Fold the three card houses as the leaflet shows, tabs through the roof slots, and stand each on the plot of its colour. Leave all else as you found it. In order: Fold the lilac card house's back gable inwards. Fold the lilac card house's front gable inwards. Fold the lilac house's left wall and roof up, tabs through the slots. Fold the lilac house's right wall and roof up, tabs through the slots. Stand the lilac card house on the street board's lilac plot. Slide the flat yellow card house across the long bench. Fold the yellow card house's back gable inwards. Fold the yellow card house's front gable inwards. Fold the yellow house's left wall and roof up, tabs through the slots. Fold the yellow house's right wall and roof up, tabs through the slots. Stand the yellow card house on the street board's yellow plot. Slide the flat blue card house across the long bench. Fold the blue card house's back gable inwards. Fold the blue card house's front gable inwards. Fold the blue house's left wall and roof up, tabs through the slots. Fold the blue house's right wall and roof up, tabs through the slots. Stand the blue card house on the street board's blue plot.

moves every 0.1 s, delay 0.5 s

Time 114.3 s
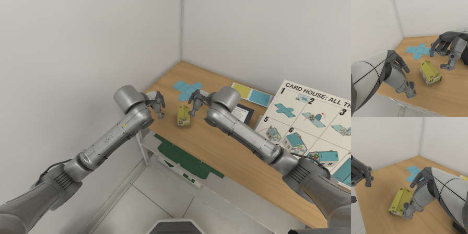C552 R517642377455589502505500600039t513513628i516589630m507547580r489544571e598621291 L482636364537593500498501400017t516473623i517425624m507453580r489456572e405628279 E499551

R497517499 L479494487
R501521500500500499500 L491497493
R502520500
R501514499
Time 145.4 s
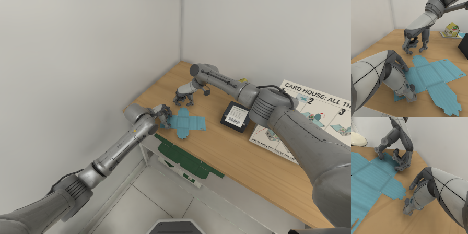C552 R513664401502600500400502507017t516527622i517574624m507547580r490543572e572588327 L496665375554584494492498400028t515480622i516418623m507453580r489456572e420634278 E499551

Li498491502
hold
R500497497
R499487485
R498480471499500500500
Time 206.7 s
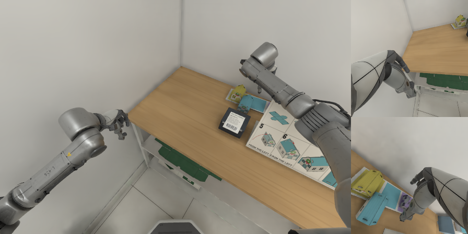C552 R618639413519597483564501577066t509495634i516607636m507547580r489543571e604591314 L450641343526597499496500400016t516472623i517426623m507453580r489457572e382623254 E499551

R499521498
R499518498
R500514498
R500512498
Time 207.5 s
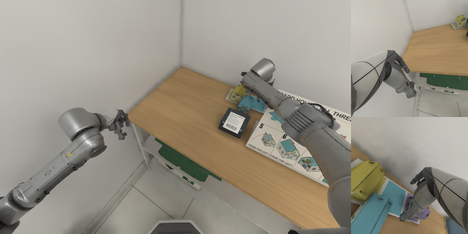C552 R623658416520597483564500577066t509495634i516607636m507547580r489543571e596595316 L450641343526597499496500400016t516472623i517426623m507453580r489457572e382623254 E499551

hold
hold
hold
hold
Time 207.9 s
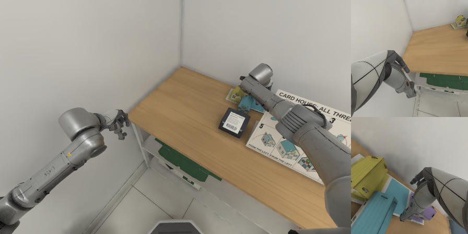C552 R623663416520597483564500577066t509495634i516607636m507547580r489543571e593596317 L450641343526597499496500400016t516472623i517426623m507453580r489457572e382623254 E499551

hold
hold
R499498497
R498498497
hold
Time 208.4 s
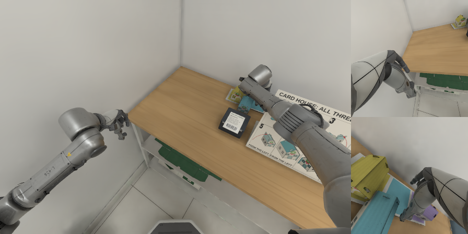C552 R623664416520597484564500577066t509495634i516607636m507547580r489543571e592596317 L450641343526597499496500400016t516472623i517426623m507453580r489457572e382623254 E499551

hold
hold
Rt499496499i500505499
Rt499495499
Ri500504499
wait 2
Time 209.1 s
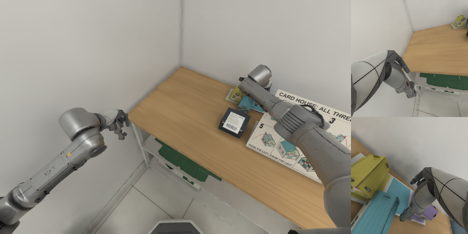C552 R622664416520597484564500577070t509493634i516610635m507547580r489543571e593596316 L450641343526597499496500400016t516472623i517426623m507453580r489457572e382623254 E499551

hold
hold
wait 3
R500485498
R499472497
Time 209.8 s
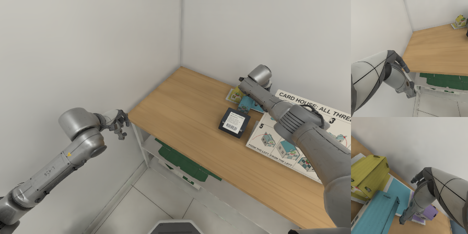C552 R622664416520597484564500577074t509490633i516612634m507547580r489543571e593596316 L450641343526597499496500400016t516472623i517426623m507453580r489457572e382623254 E499551

R494470495501499499500
R488475492502499499500e517499492
R478483487503498498500
R470491482504497497500
R466497481505497497500
R466501482505497497500
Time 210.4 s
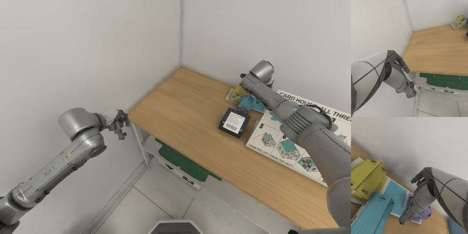C552 R621655415521597485564499577074t509490633i516612634m507547580r489543571e599596314 L450641343526597499496500400016t516472623i517426623m507453580r489457572e382623254 E499551

R472506485504497497500
R480510490502498498500
R489514496501499499500
R497517499
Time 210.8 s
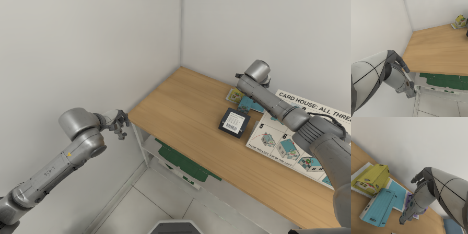C552 R610650409525596492560491579074t509490633i516612634m507547580r489543571e606601306 L450641343526597499496500400016t516472623i517426623m507453580r489457572e382623254 E499551

R501518500
R502517501
R501513501
R500507500e497499503
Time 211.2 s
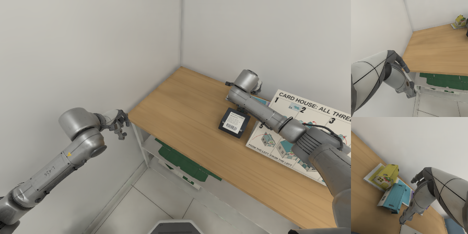C552 R602655406529596497557485580074t509490633i516612634m507547580r489543571e605606303 L450641343526597499496500400016t516472623i517426623m507453580r489457572e382623255 E499551

R500503499
hold
hold
hold
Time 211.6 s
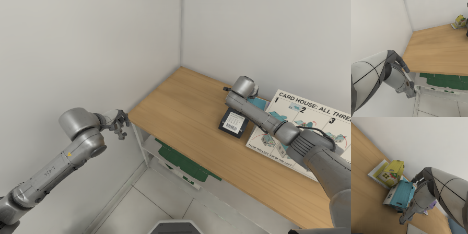C552 R602662406529596497558485580074t509490633i516612634m507547580r489543571e602608303 L450641343526597499496500400016t516472623i517426623m507453580r489457572e382623254 E499551

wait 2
R500499500
hold
R500499499
hold
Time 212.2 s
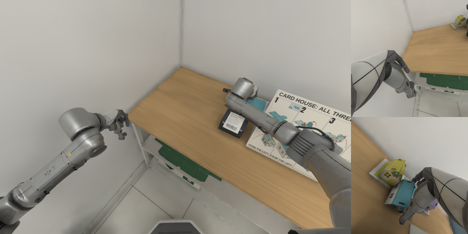C552 R602663406529596497557485580074t509490633i516612634m507547580r489543571e602608303 L450641343526597499496500400016t516472623i517426623m507453580r489457572e382623254 E499551

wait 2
Rt501505501i500497501
Rt501509501i500494501
Rt502511501i500491501
Rt502511500i500490500
Rt502509499i500490500
Rt502509496i500490497
Rt500504499i500499500
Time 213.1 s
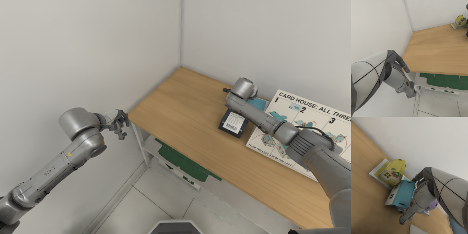C552 R602663406529596497557485580070t509492634i516610635m507547580r489543571e602608303 L450641343526597499496500400016t516472623i517426623m507453580r489457572e382623254 E499551

Rt499504501i500497501m500500498r500501498
Rt499502502m500500496r500500497
Rt500509499i500488499r500500497
Rt500510498i500489499m500500497r500500497
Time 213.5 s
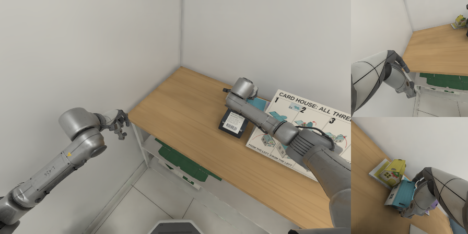C552 R602663406529596497557485580052t511505634i516598635m507547580r489543571e602608303 L450641343526597499496500400016t516472623i517426623m507453580r489457572e382623254 E499551

Rt500510498m500500497r500500497
Rt500507499m500500497r500500497
Rt499506499i501491500m500500497r500501497
Rt499505499m500500497
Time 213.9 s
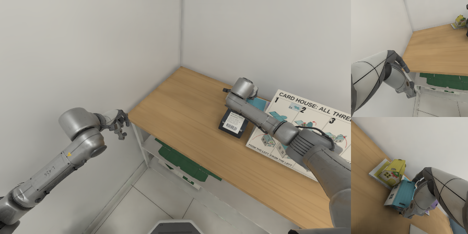C552 R602663406529596497557485580050t511506634i516597635m507547577r489544569e602608303 L450641343526597499496500400016t516472623i517426623m507453580r489457572e382623254 E499551

Rt499506499r500501498
Rt498506499r500501499
Rt498506499
Rt498505499
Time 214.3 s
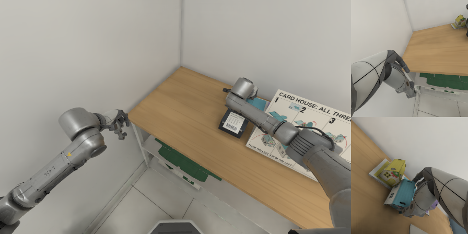C552 R602663406529596497557485580045t512510632i516595634m507547573r489544564e602608303 L450641343526597499496500400016t516472623i517426623m507453580r489457572e382623254 E499551

Rt498505499
Rt498506499
R502496499t498506499
R506491498t498506499
R511486501498501502500t498506499
R517484507494503504500t498506499
R522485512493504504500t498505499
R525489514494504504500t498505499
R526494513496503503500t498505499
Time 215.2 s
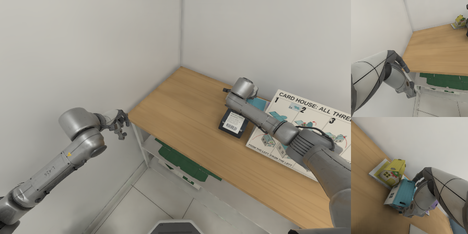C552 R603662406529596497557485580045t512510632i517595634m507547571r489545563e603607303 L450641343526597499496500400016t516472623i517426623m507453580r489457572e382623254 E499551

R526498512497502502500t498506499
R523503509t497506499
R516507506500501500500t497505499
R509511502t497505499
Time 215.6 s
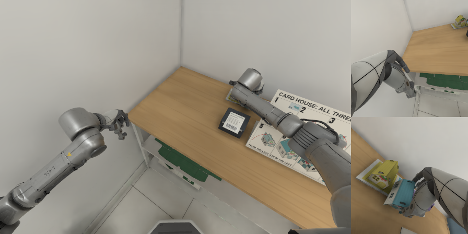C552 R611657410523597489561494579045t512510632i517595634m507547571r489545563e602600309 L450641343526597499496500400016t516472623i517426623m507453580r489457572e382623254 E499551

R503512500t497506499
R500511498t497506499
R499507498t497506499
R500504498t497506499
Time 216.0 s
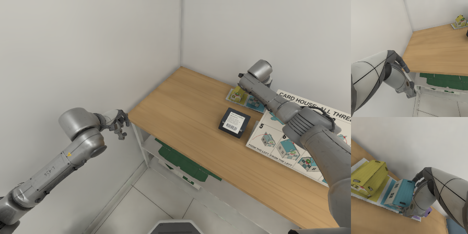C552 R621658415520597483564500577045t512510632i517595634m507547571r489545563e597595315 L450641343526597499496500400016t516472623i517426623m507453580r489457572e382623254 E499551

R500501498t497506499
Rt497506499
Rt497506499
Rt497506499
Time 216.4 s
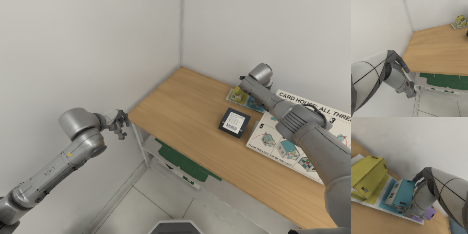C552 R623663416520597483564500577045t512510632i517595634m507547571r489545563e593596316 L450641343526597499496500400016t516472623i517426623m507453580r489457572e382623254 E499551

Rt498503500i500496501
Rt500500501i500500501
Rt500500501i500500501
Rt500500501i500500501
Rt500500501i500500501
Rt500500501i500500501
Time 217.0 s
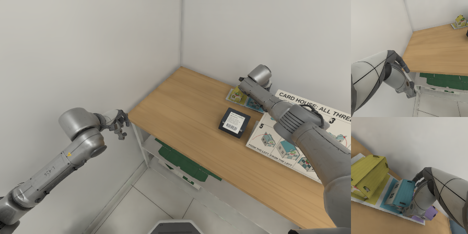C552 R623664416520597484564500577048t512508633i517597634m507547571r489545563e593596317 L450641343526597499496500400016t516472623i517426623m507453580r489457572e382623254 E499551

Rt499497500i500503500
Rt499492500i500506500m500500504r500499504
Rt498487500i500510500m500500506r500499506
Rt498486499i500510499m500500507r500499506
Rt499492499i500506499m500500505r500499504
Rm500500503r500499503
Rm500500502
hold
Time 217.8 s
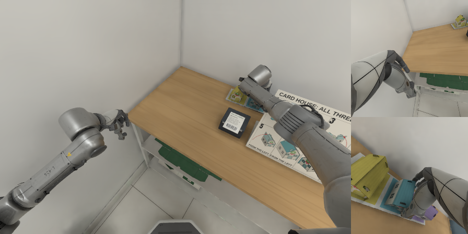C552 R623664416520597484564500577062t510499634i516606635m507547574r489544566e593596316 L450641343526597499496500400016t516472623i517426623m507453580r489457572e382623254 E499551

hold
hold
hold
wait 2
Ri500502499
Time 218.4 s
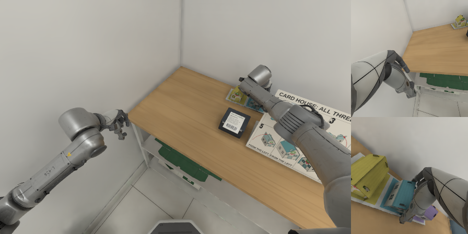C552 R623664416520597484564500577071t509491633i516609635m507547580r489543571e593596316 L450641343526597499496500400016t516472623i517426623m507453580r489457572e382623254 E499551

hold
hold
Rt500500501
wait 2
Ri500506498
hold
Ri500507498
Rt500502500i500505498
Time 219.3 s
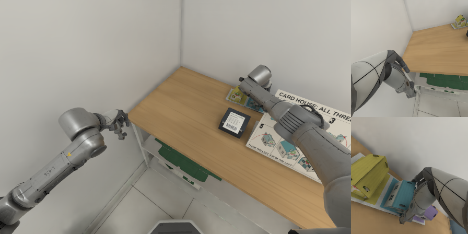C552 R623664416520597484564500577071t509490633i517607636m507547580r489543571e593596316 L450641343526597499496500400016t516472623i517426623m507453580r489457572e382623254 E499551

Rt500501500i500502499
hold
R499499497t500499500
hold
hold
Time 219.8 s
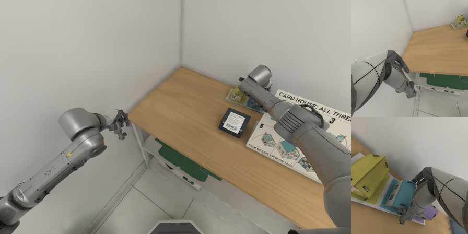C552 R623664416520597484564500577072t509490633i516611635m507547580r489543571e593596316 L450641343526597499496500400016t516472623i517426623m507453580r489457572e382623254 E499551

Rt499494498i500501500
Rt499488495i500502499
Rt498486494
Rt500496499i503505499
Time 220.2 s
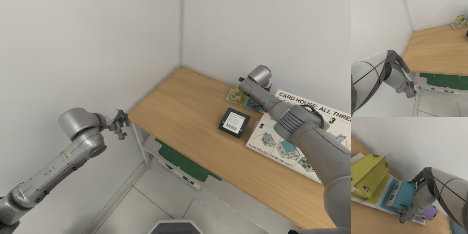C552 R622664415520597484564500577071t509491633i517607636m507547580r489543571e593596316 L450641343526597499496500400016t516472623i517426623m507453580r489457572e382623254 E499551

Rt500504502i505503500
R500498498t501507503i506503500
Ri505503499
Rt500503501
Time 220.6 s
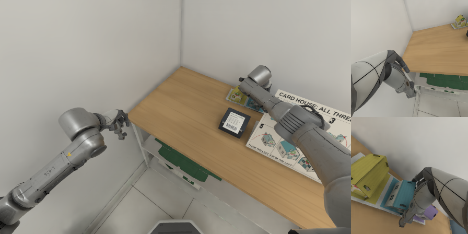C552 R623664415520597484564500577082t508480629i517608635m507547580r489543571e593596316 L450641343526597499496500400016t516472623i517426623m507453580r489457572e382623254 E499551

Ri502503499
hold
hold
hold
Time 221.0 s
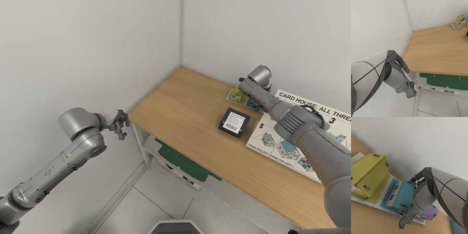C552 R623664415520597484564500577080t508484631i523613635m507547580r489543571e593596316 L450641343526597499496500400016t516472623i517426623m507453580r489457572e382623254 E499551

R499492498
R499484498
R500474498
R497467497e515490499
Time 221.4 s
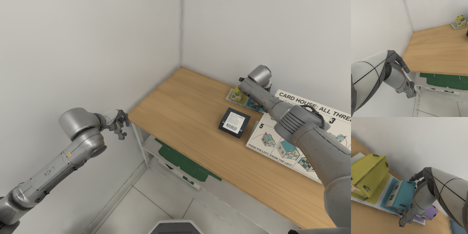C552 R623664415520597484564500577079t508486631i525615634m507547580r489543571e593596316 L450641343526597499496500400016t516472623i517426623m507453580r489457572e382623254 E499551

R484464493
R469465488
R455471484499500501500
R446477481
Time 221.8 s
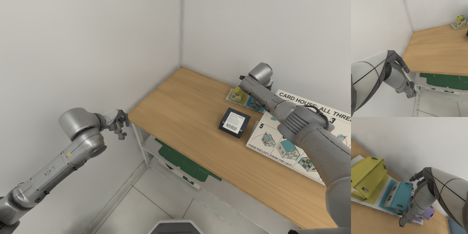C552 R622658415520597484564499577080t508486631i525615634m507547580r489543571e597596315 L450641343526597499496500400016t516472623i517426623m507453580r489457572e382623254 E499551

R443480480
R443481480e486506504
R446481481e484503506
R451482483
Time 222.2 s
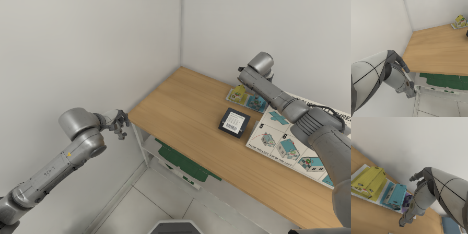C552 R611644411520597485564499577080t508486631i525615634m507547580r489543571e603595312 L450641343526597499496500400016t516472623i517426623m507453580r489457572e381623254 E499551

R464487487
R478493491
R490497495
hold
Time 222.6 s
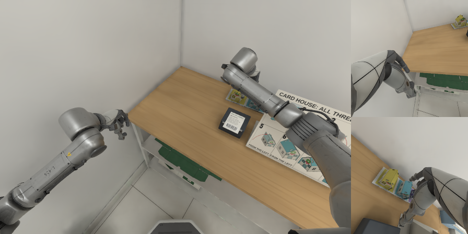C552 R587636403520597485564499577080t508486631i525615634m507547580r489543571e600599311 L450641343526597499496500400016t516472623i517426623m507453580r489457572e382623254 E499551

R500499499
hold
hold
hold
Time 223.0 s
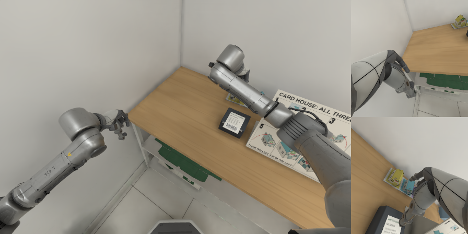C552 R576632399520597484564500577080t508486631i525615634m507547580r489543571e595600313 L450641343526597499496500400016t516472623i517426623m507453580r489457572e382623254 E499551

hold
R501499500
hold
hold
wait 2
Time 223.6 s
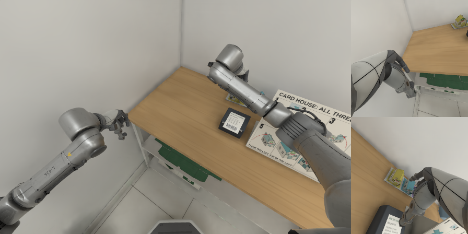C552 R576632399520597483564500577080t508486631i525615634m507547580r489543571e595600313 L450641343526597499496500400016t516472623i517426623m507453580r489457572e382623254 E499551

hold
hold
hold
hold
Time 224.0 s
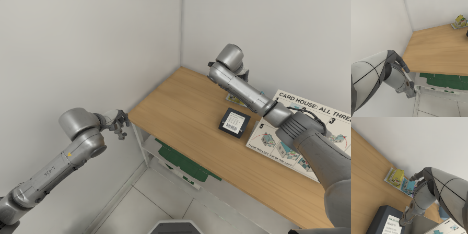C552 R576632399519597483564500577080t508486631i525615634m507547580r489543571e595600313 L450641343526597499496500400016t516472623i517426623m507453580r489457572e382623254 E499551

hold
hold
hold
hold
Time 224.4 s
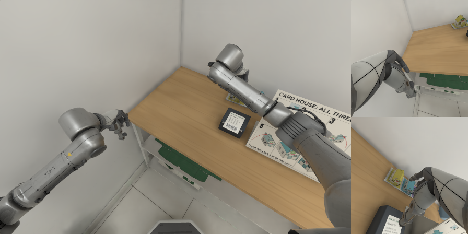C552 R576632399519597483564500577080t508486631i525615634m507547580r489543571e595600313 L450641343526597499496500400016t516472623i517426623m507453580r489457572e382623254 E499551

hold
hold
hold
hold
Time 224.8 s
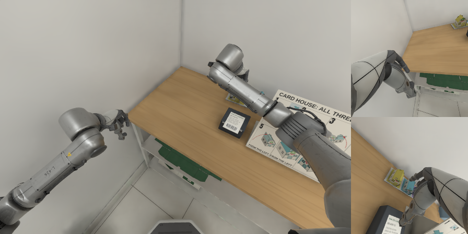C552 R576632399519597483564500577080t508486631i525615634m507547580r489543571e595600313 L450641343526597499496500400016t516472623i517426623m507453580r489457572e382623254 E499551

done
